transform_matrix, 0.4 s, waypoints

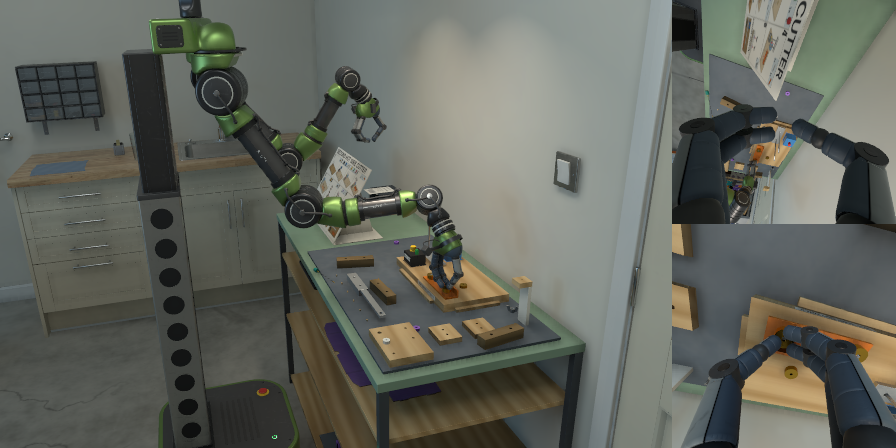R 625 -448 73, 1 -1 -100, -36 93 -1, 3, tips 0 -12 146, 12 8 146, -12 9 146. L 603 135 358, 3 -12 -99, 97 26 0, 15, tips 0 16 130, 12 -15 131, -12 -16 130. Base. Camera -39 -1781 778, 24 91 -34, 96 -27 -3
right matrix: -0.932 -0.361 0.009 0.625 -0.361 0.932 -0.008 -0.448 -0.006 -0.011 -1.000 0.073; gripper: 0.003; thumb: 0.000 -0.012 0.146; index: 0.012 0.008 0.146; middle: -0.012 0.009 0.146
left matrix: -0.259 0.965 0.031 0.603 0.958 0.261 -0.117 0.135 -0.121 0.000 -0.993 0.358; gripper: 0.015; thumb: 0.000 0.016 0.130; index: 0.012 -0.015 0.131; middle: -0.012 -0.016 0.130
base: 0.000 0.000 0.000

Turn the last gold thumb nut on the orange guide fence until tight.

right matrix: -0.837 0.547 -0.007 0.623 0.547 0.837 -0.018 -0.449 -0.004 -0.019 -1.000 0.067; gripper: 0.005; thumb: 0.000 -0.011 0.146; index: 0.012 0.011 0.147; middle: -0.012 0.010 0.148
left matrix: -0.259 0.965 0.030 0.604 0.958 0.261 -0.117 0.134 -0.121 -0.001 -0.993 0.358; index: 0.012 -0.016 0.130
